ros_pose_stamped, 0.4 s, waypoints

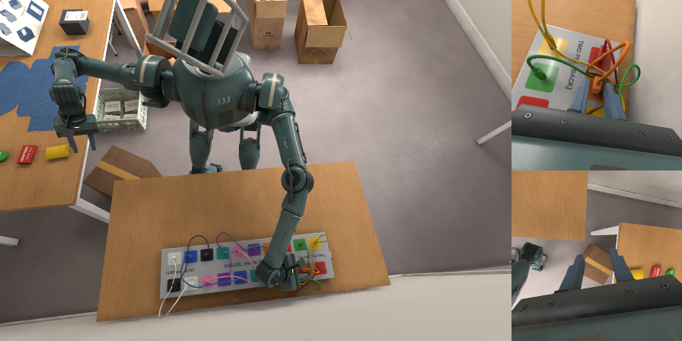R 319 -400 261, 36 -13 -92, 51 -80 31, 42. L 579 431 71, -19 67 -71, 96 27 -1, 25. Base. Camera 650 224 1045, -41 -3 -91, -16 99 4
right_pose: {position: {x: 0.3190, y: -0.3995, z: 0.2611}, orientation: {x: 0.937, y: 0.291, z: 0.154, w: 0.120}}
right_gripper: {position: 0.0418}
left_pose: {position: {x: 0.5787, y: 0.4307, z: 0.0712}, orientation: {x: -0.562, y: -0.735, z: -0.226, w: 0.303}}
left_gripper: {position: 0.0246}
base: {forward: 0.0000, left: 0.0000, turn_left: 0.000}

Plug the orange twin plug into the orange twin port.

right_pose: {position: {x: 0.3190, y: -0.3996, z: 0.2609}, orientation: {x: 0.937, y: 0.291, z: 0.154, w: 0.120}}
left_pose: {position: {x: 0.5850, y: 0.4103, z: 0.0917}, orientation: {x: -0.568, y: -0.732, z: -0.222, w: 0.303}}
left_gripper: {position: 0.0417}
base: {forward: -0.0001, left: 0.0000, turn_left: 0.000}
